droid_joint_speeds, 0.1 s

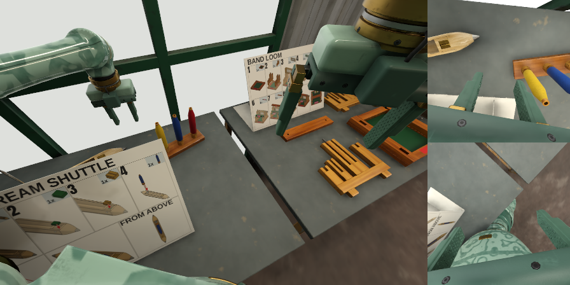R joints 126 33 -85 118 -98 118 -132, 333 -102 1210, 0 0 -100, 0 -100 0, 110. L joints 93 63 -88 95 123 -108 95, 484 378 1009, 0 0 -100, 48 -88 0, 48. Torso joints 354. Camera 136 16 1386, 63 14 -76, 21 -98 0

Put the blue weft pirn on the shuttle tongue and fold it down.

[0.00, 0.00, 0.00, 0.00, 0.00, 0.00, 0.00, 0.00, 0.16, -0.62, 0.03, -0.30, 0.20, -0.26, -0.09, 0.56, 0.000]
